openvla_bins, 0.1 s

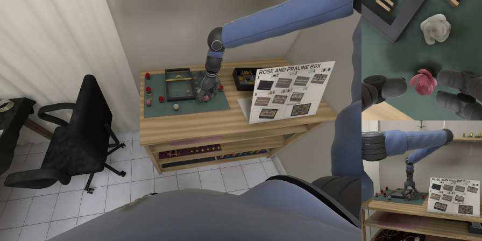R 159 -139 898, 1 55 84, 76 -54 35, 36, tips 0 -30 158, 15 29 160, -15 29 160. Base. Head -6 57. Camera 717, 0 -55 -84

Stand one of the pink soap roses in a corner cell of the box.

128 128 128 128 128 128 51 128 133 128 128 125 128 128 125 128 128 128 128 128 128
